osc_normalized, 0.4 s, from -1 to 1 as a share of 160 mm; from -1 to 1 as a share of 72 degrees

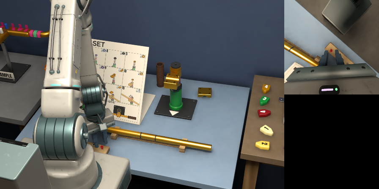R 348 59 835, 0 0 -100, -72 70 0, 23. Base. Camera -552 -460 1860, 73 28 -63, 31 -95 -6

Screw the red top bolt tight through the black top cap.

[0.001, -0.002, -0.079, 0.000, 0.000, 0.000, 0.58, 0.000, 0.000, 0.000]
